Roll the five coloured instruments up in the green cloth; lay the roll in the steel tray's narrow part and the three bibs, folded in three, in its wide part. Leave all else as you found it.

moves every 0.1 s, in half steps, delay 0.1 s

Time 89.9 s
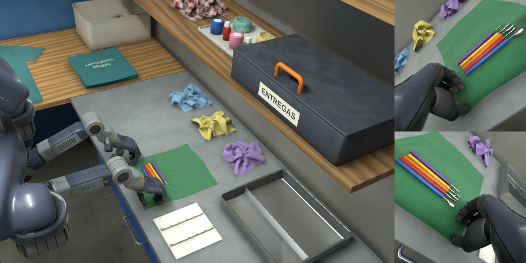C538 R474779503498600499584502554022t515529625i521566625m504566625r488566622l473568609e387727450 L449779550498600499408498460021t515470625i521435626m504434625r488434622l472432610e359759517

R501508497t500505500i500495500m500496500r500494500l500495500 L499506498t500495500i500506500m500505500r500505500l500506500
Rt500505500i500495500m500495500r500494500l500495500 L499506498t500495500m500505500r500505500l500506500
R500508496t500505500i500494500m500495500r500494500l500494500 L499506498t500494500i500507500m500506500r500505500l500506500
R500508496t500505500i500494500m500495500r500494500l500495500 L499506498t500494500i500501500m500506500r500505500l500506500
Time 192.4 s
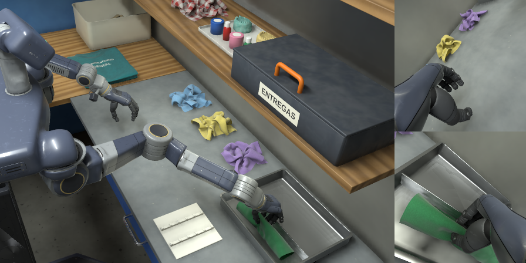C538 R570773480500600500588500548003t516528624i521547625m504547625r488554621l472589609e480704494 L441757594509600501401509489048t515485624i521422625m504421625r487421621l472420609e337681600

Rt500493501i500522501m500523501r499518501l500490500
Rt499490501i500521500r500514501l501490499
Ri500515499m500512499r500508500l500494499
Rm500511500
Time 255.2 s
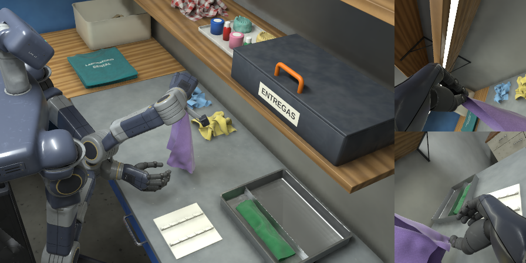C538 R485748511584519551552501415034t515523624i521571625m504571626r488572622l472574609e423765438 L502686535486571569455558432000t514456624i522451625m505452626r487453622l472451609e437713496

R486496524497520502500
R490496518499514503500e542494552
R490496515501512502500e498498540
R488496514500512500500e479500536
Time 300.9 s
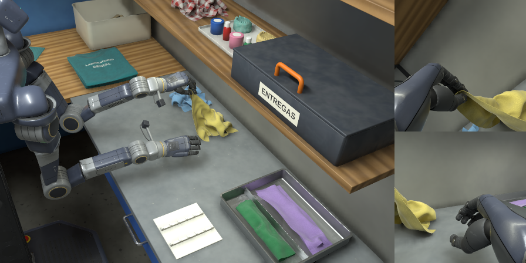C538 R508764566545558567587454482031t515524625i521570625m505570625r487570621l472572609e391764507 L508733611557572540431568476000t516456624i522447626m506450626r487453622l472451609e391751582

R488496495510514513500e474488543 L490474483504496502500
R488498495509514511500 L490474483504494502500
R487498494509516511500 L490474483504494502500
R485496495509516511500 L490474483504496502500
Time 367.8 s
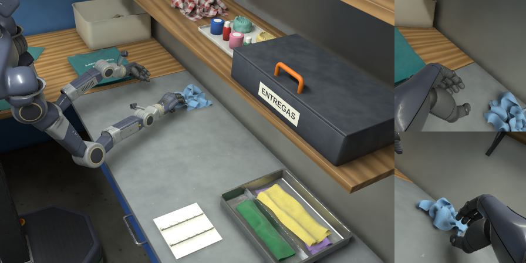C538 R490773644543569558541428556030t515525625i521569625m504570626r488570622l472572609e416754533 L455759680582557506507500400030t515476624i521431625m504431625r488430621l473428609e361758599

R505500501498496501500
R511502503498494501500
R514504504497492502500
R516504504495492503500
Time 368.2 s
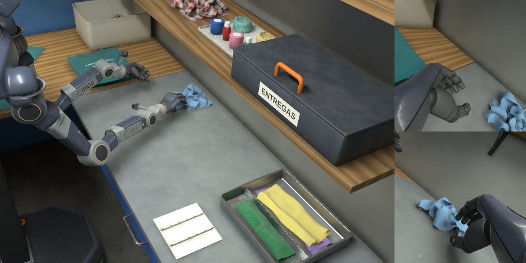C538 R492774645539571559539429559030t515525625i521569625m504570626r488570622l472572609e424749532 L455759680582557506507500400030t515476624i521431625m504431625r488430621l473428609e361758599

R516504504495492503500
R517504506496494505500
R519504509494498506500
R518502515493498504500
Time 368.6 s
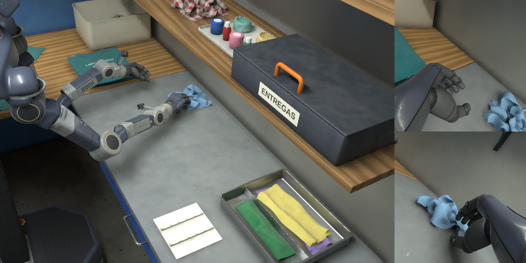C538 R497776646534574557539433564030t515525625i521569625m504570626r488570622l472572609e434740533 L455759680582557506507500400030t515476624i521431625m504431625r488430621l473428609e361758599

R513500518492498502500
R511502522493500504500
R511502522493502504500
R512502521t500498500
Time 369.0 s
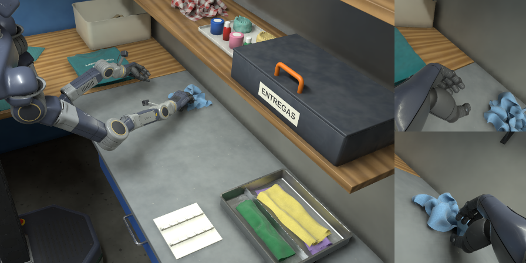C538 R500776650532578554540437567029t515526624i521569625m504570626r488570622l472572609e438734537 L455759679582557506507500400030t515476624i521431625m504431625r488430621l473428609e361758599

R512500521
R510500517
R508500514
R506500510t499497500
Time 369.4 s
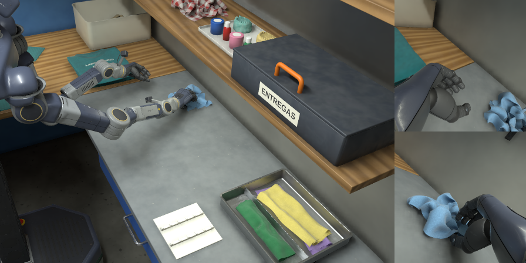C538 R503776654532579553541438568029t515525624i521569625m504570626r488570622l472572609e439727545 L455759680582557506507500400030t515476624i521431625m504431625r488430621l473428609e361758599

R504498507
R502500503
hold
hold
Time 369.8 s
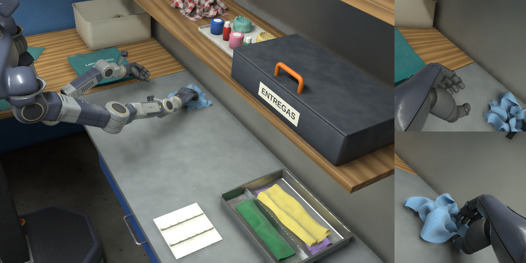C538 R504776656532579553541438568030t515524624i521569625m504570626r488570622l472572609e438725550 L455759680582557506507500400030t515476624i521431625m504431625r488430621l473428609e361758599

R495498496509500495500
R494494494517498490500
R494494494522500487500
R494494494524500486500t500500501
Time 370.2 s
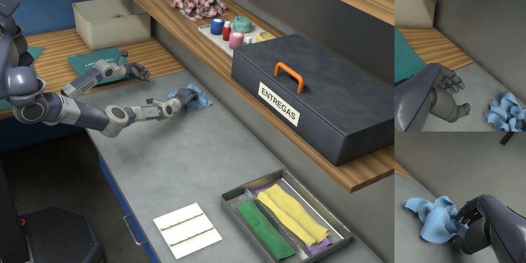C538 R504775656535572559537431562032t514523624i521569625m504570626r488570622l472572609e437728549 L455759680582557505507500400030t515476624i521431625m504431625r488430621l473428609e361758599

R493492492524500486500t501501500
R493490492522500487500
R492490491519500489500
R490490492515500491500t500501500
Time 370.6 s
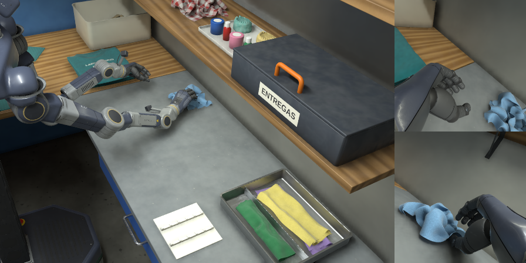C538 R503774655542557570529418549031t515524624i521569625m504570626r488570622l472572609e432732552 L455759680582557506507500400030t515476624i521431625m504431625r488430621l473428609e361758599

R493492492510500494500
hold
hold
hold
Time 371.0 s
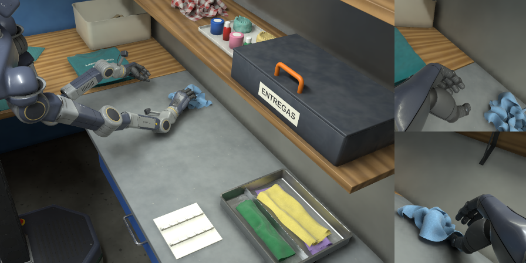C538 R503773654544551574526414544030t515524624i521569625m504570626r488570622l472572609e430733555 L455759680582557505507500400030t515476624i521431625m504431625r488430621l473428609e361758599

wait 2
R496498498498500501500t500505500i500495500m500494500r500495500l500495500
R498500497497500502500
R498502497t500505500i500495500m500494500r500495500l500495500
R496500498497500502500t500504500i500495500m500494500r500495500l500495500
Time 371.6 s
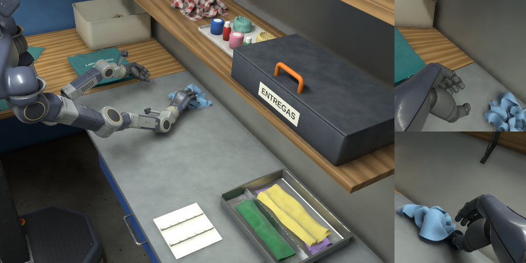C538 R503773654544553573527415545020t515529624i521565625m504564626r488565622l472567609e430733555 L455759680582557506507500400030t515476624i521431625m504431625r488430621l473428609e361758599

R495498499t500504500i500495500m500494500r500495500l500495500
R497498495497500502500t500504500i500495500m500494500r500495500l500495500
R495498496t500504500i500494500m500494500r500495500l500495500
R495498496497500502500t500504500i500494500m500494500r500495500l500495500
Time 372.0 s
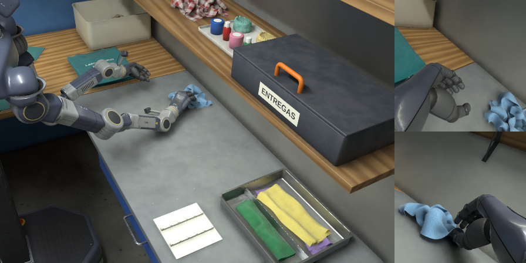C538 R503774654543555572528417548009t515533624i521559626m504557626r488559622l472561609e431734551 L455759680582557505507500400030t515476624i521431625m504431625r488430621l473428609e361758599

R498500497t500504500i500494500m500494499r500495500l500495500
R498500497497500502500t500505500i500494500m500494499r500495500l500495500
R495498496t500505500i500494500m500494500r500495500l500495500
R495498496497500502500t500505500i500493499m500495500r500495500l500495500
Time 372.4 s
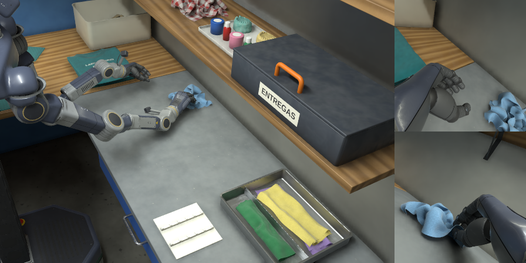C538 R503774654542558570529418550000t515537625i521553626m504551625r488554622l472556609e432734550 L455759680582557505507500400030t515476624i521431625m504431625r488430621l473428609e361758599

Rt500507499r500495500l501494500
Rt500509497i499495498m501496498r500496500
Rt501521492i498489496m501493496
Rt503531486i497483493m501490495
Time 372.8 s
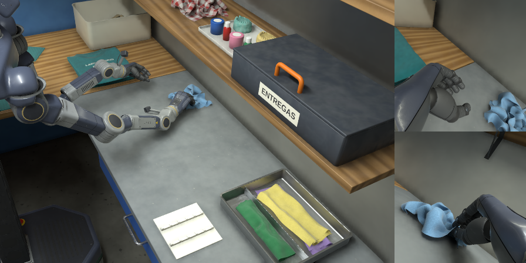C538 R503774654541559569530419551000t516537625i521550626m504549626r488548622l473550609e433734548 L455759680582557506507500400030t515476624i521431625m504431625r488430621l473428609e361758599

R496498498t503534483i498481491m501490494
Rt503532484
Rm502493496
Rt504530485
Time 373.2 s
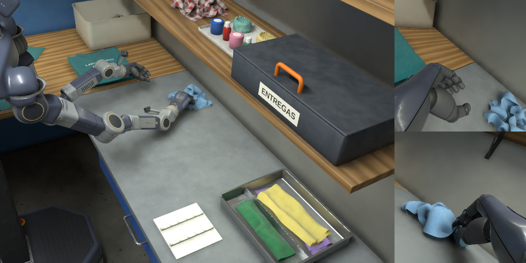C538 R502775654541559569530419551000t515542624i521551626m503545624r488547622l473549609e432734548 L455759680582557506507500400030t515476624i521431625m504431625r488430621l473428609e361758599

hold
hold
R497498499
hold
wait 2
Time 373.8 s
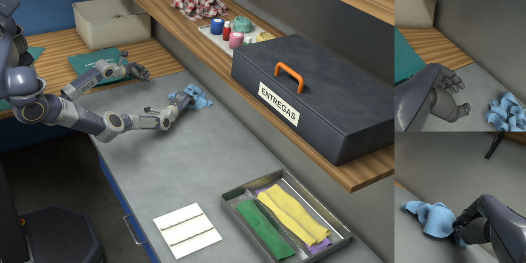C538 R502775654541559569530419551000t515542624i521551626m503545625r488547622l473549609e432734549 L455759680582557506507500400030t515476624i521431625m504431625r488430621l473428609e361758599

R496484498500502500500
R494470497498506501500e511508468
R490458494495508503500e504518460
R485450498495510503500e488530468
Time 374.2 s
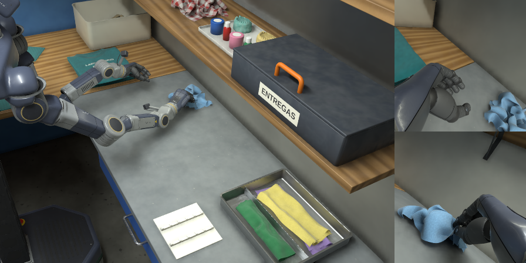C538 R502771654543560567532420551000t515542624i521551626m503545625r488547622l473549609e433735545 L455759680582557505507500400030t515476624i521431625m504431625r488430621l473428609e361758599

R486450496497512502500e471538487
R486456499497510502500
R487458501497510502500
R490466499498510501500
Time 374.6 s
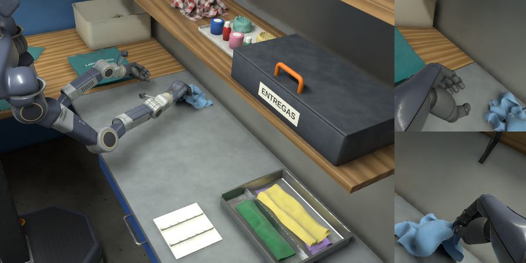C538 R499760653546563562538422550000t515542624i521551626m503545625r488547622l473549609e427744541 L455759680582557506507500400030t515476624i521431625m504431625r488430621l473428609e361758599

R494472497497508499500
R495474496498508501500
R495478496498510501500
R495486496498508501500
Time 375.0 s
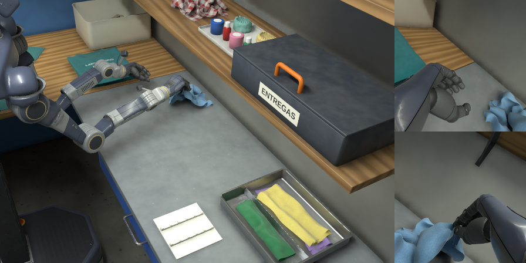C538 R498755653549565558542424550000t515543624i521551626m503545624r488547622l473549609e413749551 L455759680582557506507500400030t515476624i521431625m504431625r488430621l473428609e361758599

R498494497
hold
hold
hold
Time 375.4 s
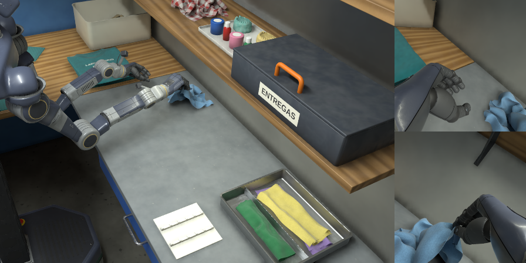C538 R498754653551565556543424549000t515543624i521551626m503545624r488547622l473549609e408750555 L455759680582557505507500400030t515476624i521431625m504431625r488430621l473428609e361758599

hold
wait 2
R493482500499504498500 L496500498
R487464498497508499500 L495500496499500498500
R478448499493512500500e436478561 L491498493501502497500
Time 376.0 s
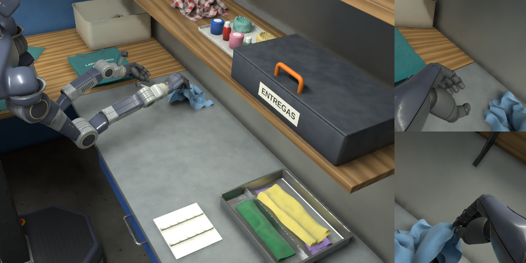C538 R497751653552565555544424549000t515543624i521551626m503545624r488547622l473549609e405749557 L455759679582557505507500400030t515476624i521431625m504431625r488430621l473428609e361758599

R473440497490516499500e430466570 L489498493501502497500
R472440496489520497500 L490500492500502496500
R471440494489520497500 L489502490500502496500
R469442495487520498500 L488502488501502495500
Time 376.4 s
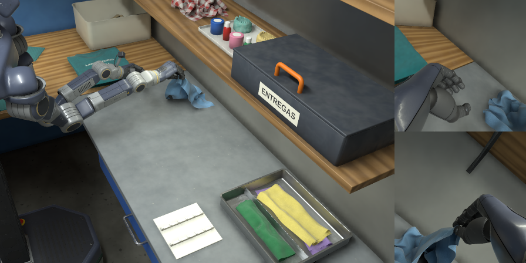C538 R491737652560568542550427548000t515543624i521551626m503545624r488547622l473549609e386739575 L452759678584555504505500400030t515476624i521431625m504431625r488430621l473428609e356760599

R470442492487520498500 L489504486501502495500
R468446493487520498500 L489504486499502494500
R468450493489520497500e438410541 L489502486500504493500
R465454495487518498500e454442520 L489504481500504493500
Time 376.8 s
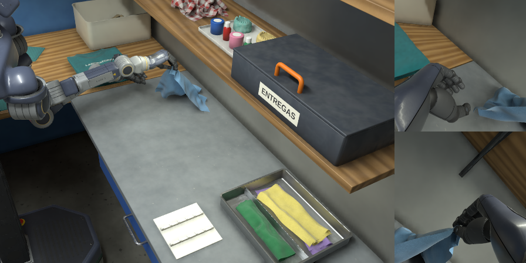C538 R485727651565571529555431546000t515543624i521551626m503545624r488547622l473549609e373725585 L451760675586551503503500400030t515476624i521431625m504431625r488430621l473428609e351762600

R465454493487520498500e471474506 L488506479500504493500
R464456491486522496500e482498497 L488504477500504493500
R462460490488522495500e488506495 L487506470500504493500
R466468490489520497500 L487506470499506491500
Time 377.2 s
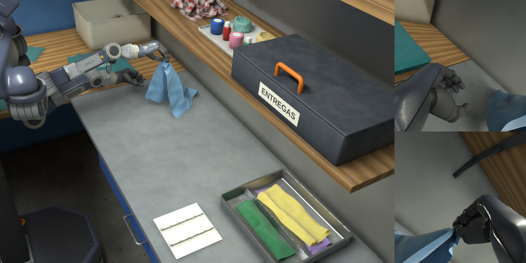C538 R476716649570571510562434543000t515543624i521552626m503545624r488547622l473549609e364718587 L448761670589546500500500400030t515476624i521431625m504431625r488430621l473428609e339765603

R470474492492516498500 L489506474499506491500
R475482494494512497500 L492504479500504493500
R483488494495510499500 L496502481
R490494494 L496500486501502497500
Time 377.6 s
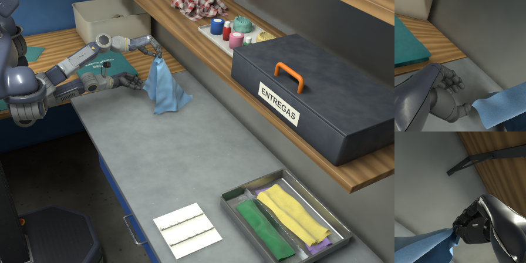C538 R471712648571570499565435540000t515544624i521552626m503545624r488547622l473549609e363718586 L446762666591541497497500400030t515476624i521431625m504431625r488430621l473428609e331765608

hold
hold
R499498498
L499500498
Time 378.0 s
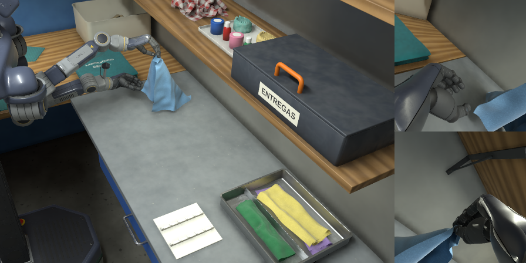C538 R470712648571570498565435540000t515544624i521552626m503545624r488547622l473549609e363718586 L446762665591540497496500400030t515476624i521431625m504431625r488430621l473428609e330765608

hold
hold
hold
hold
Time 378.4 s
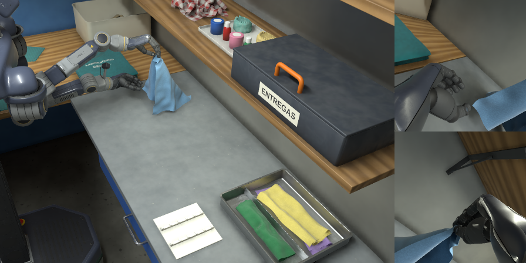C538 R470712648571570498565435540000t515544624i521552626m503545624r488547622l473549609e363718586 L446763665591540497496500400030t515476624i521431625m504431625r488430621l473428609e330765608

hold
hold
hold
hold
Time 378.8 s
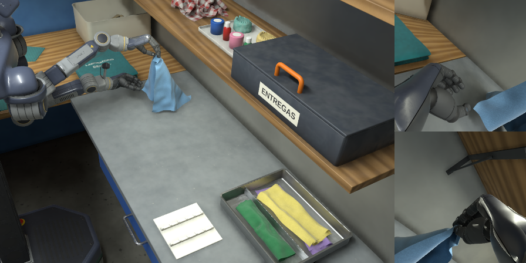C538 R470712648571570498565435540000t515544624i521552626m503545624r488547622l473549609e363718586 L446763665591540497496500400030t515476624i521431625m504431625r488430621l473428609e330765608

hold
hold
hold
hold
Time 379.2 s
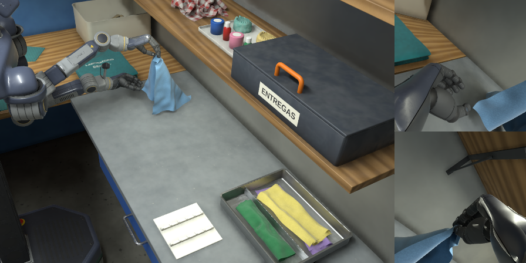C538 R470712648571570498565435540000t515544624i521552626m503545624r488547622l473549609e363718586 L446763665591540497496500400030t515476624i521431625m504431625r488430621l473428609e330765608

hold
hold
hold
hold
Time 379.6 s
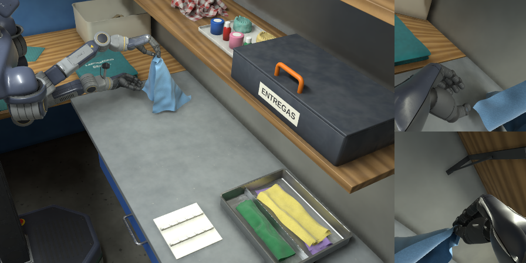C538 R470712648571570498565435540000t515544624i521552626m503545624r488547622l473549609e363718586 L446763665591540497496500400030t515476624i521431625m504431625r488430621l473428609e330765608

L498492497500506500500
L498486497499512498500
L498480497501518497500
L500478496501522497500
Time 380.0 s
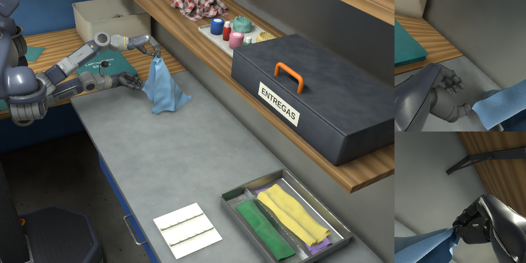C538 R470712648571570498565435540000t515544624i521552626m503545624r488547622l473549609e363718586 L446761665591540491490499401030t515476624i521431625m504431625r488430621l473428609e330765608

L501480495501524497500
L504484491501524497500
L505488488499526498500
L506492487499526498500
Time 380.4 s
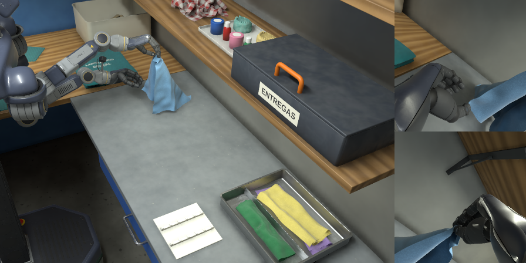C538 R470712648571570498565435540000t515544624i521552626m503545624r488547622l473549609e363718586 L446757663589538474472500404030t515476624i521431625m504431625r488430621l473428609e333765607

L512496488501524497500
L518500487502524499500
L525502483502520499500
L529506483500514500500
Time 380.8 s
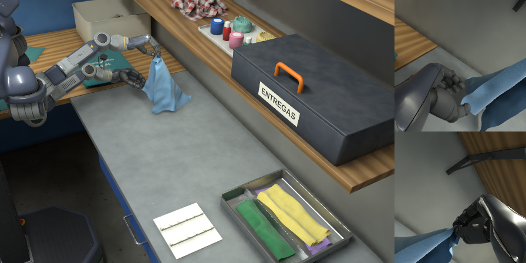C538 R470712648571570498565435540000t515544624i521552626m503545624r488547622l473549609e363718586 L449757660583537458455500411030t515476624i521431625m504431625r488430621l473428609e341765606

L526510485500508500500
L518508487501504502500
L508504490
L501500495500500500500
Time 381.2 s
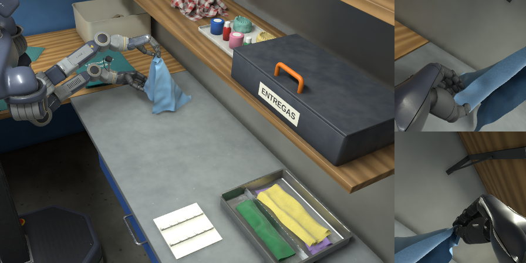C538 R470712648571570498565435540000t515544624i521552626m503545624r488547622l473549609e363718586 L455759657580538453450500414030t515476624i521431625m504431625r488430621l473428609e347764605

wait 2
Lt500496500i500504500m500504500r500504500l500504500
Lt500495500i500505500m500505500r500505500l500505500
L501500497i500505500m500505500
Lt500496500i500506500m500505500r500505500l500505500
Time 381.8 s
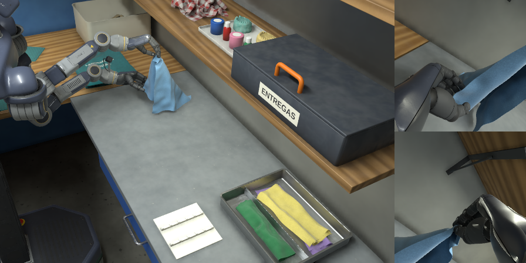C538 R470712648571570498565435540000t515544624i521552626m503545624r488547622l473549609e363718586 L455759657580537453450500414024t515473624i521434626m504434625r488433622l473431609e347764605

Lt500496500i500505500m500505500r500505500l500505500
L499498498t500496500i500506500m500505500r500505500l500506500
Lt500496500i500506500m500505500r500505500l500506500
Lt500496500i500506500m500505500r500505500l500506500
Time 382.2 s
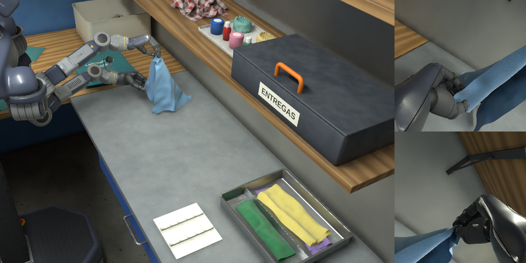C538 R470712648571570498565435540000t515544624i521552626m503545624r488547622l473549609e363718586 L455759657580537453450500414013t515469624i521440626m504440625r488439622l472437609e347764605

Lt500496500i500506500m500505500r500505500l500506500
Lt500496500i500506500m500505500r500505500l500506500
Lt500496500m500505500r500505500
Lt500496500m500504500r500504500
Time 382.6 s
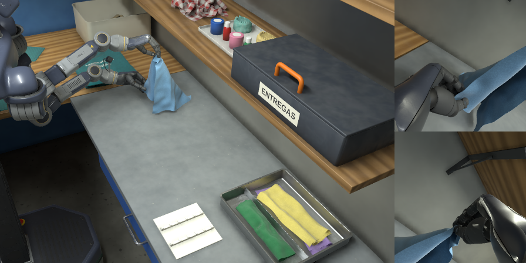C538 R470712648571570498565435540000t515544624i521552626m503545624r488547622l473549609e363718586 L455759657580537453450500414003t515464624i521447626m504446625r488445622l472444610e347764605

Lt500495500i500503499m500504500r500504500l500503500
Lt500494500i500505499m500506500r500505500l500505500
L501498497t500493499
L502498496t500490497i499507498m501504498
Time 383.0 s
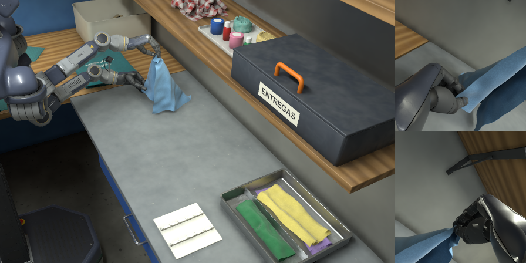C538 R470712648571570498565435540000t515544624i521552626m503545624r488547622l473549609e363718586 L455759657580537453450500414000t515463625i521448626m504449627r488450622l472449610e347764605

L501500495t502477491i498513495m501508495
L500500496t503466484i498519491m501511493
Lt503465483i498520491
hold
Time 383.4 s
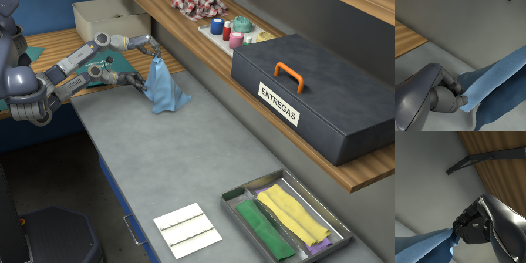C538 R470712648571570498565435540000t515544624i521552626m503545624r488547622l473549609e363718586 L455759657580537453450500414000t516460625i520450626m503451626r488453622l472451610e347764605

hold
hold
hold
hold
